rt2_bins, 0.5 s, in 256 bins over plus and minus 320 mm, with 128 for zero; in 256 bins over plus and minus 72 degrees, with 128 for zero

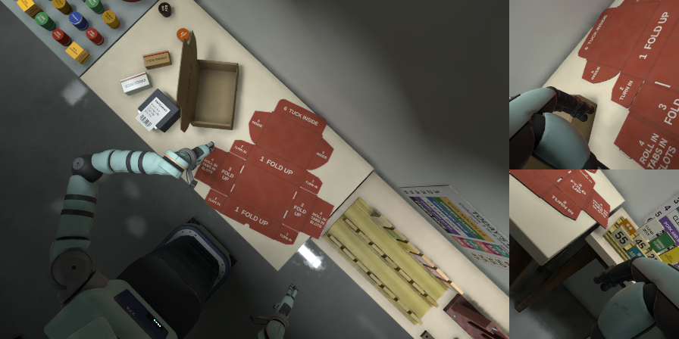R 387 -331 824, -1 0 -100, 100 4 -1, 81, tips 13 -10 103, 18 89 104, 3 89 105. L 548 234 939, -17 0 -99, -99 0 17, 81, tips 13 10 103, 18 -89 104, 3 -89 105. Base. Camera 589 11 2084, 5 6 -100, 70 -71 0

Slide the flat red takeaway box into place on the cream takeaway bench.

0 171 154 134 126 135 154 76 128 133 129 128 123 129 128 124 128 136 130 108 128 128 128 0 128 128 128 128 128 128 128 128 128 128 128 128
